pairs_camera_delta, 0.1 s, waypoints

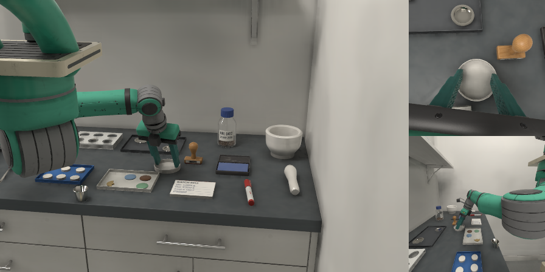R -125 86 1472, 13 70 71, 95 12 -30, 59. Camera 644, 0 -93 -37

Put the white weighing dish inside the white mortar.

position x=+0 y=-14 z=-5 grip=+6
